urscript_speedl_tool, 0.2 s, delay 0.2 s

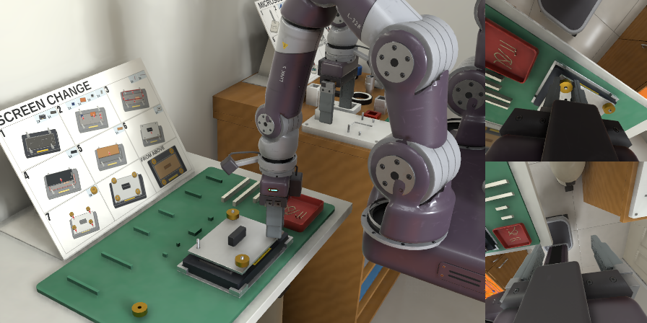R 216 505 1210, 0 100 0, 54 0 84, 94. L 66 620 911, 1 100 -1, -18 -1 -98, 24. Base. Camera 682, 0 47 88, 100 -1 0

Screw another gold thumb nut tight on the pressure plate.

speedl(in_tool([0.000, 0.000, 0.000, 0.00, 0.00, 0.00]), a=5) # right
rq_move(0) # right
speedl(in_tool([-0.001, -0.003, -0.002, 0.00, 0.01, 0.02]), a=5) # left
rq_move(148) # left
set_base([0.000, 0.000, 0.00])
